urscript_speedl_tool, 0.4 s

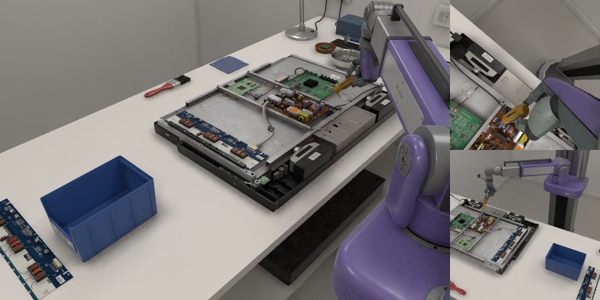R 389 594 1158, -47 74 48, 53 67 -53, 3, tips 16 29 122, 17 61 122, 7 33 70, -8 29 64, -18 31 57. Camera 1596, -1 59 80, 100 2 0

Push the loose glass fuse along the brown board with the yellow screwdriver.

speedl(in_tool([-0.003, 0.001, -0.002, 0.00, 0.00, 0.00]), a=5)
rq_move(255)
set_thumb([0.000, 0.000, 0.000])
set_index([0.000, 0.000, 0.000])
set_middle([0.000, 0.000, 0.000])
set_ring([0.000, 0.000, 0.000])
set_little([0.000, 0.000, 0.000])
